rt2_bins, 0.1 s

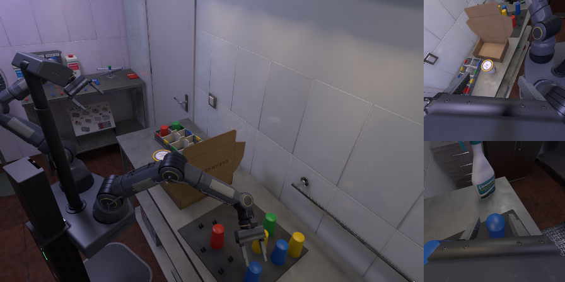R 228 -819 1043, -44 -62 -64, -82 58 0, 64. L 256 174 1370, 32 -68 -66, -92 -5 -40, 110. Base. Camera -364 -991 1982, 68 47 -57, 60 -80 6

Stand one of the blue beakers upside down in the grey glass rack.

0 127 128 126 128 128 128 106 128 128 128 128 128 128 0 128 128 128
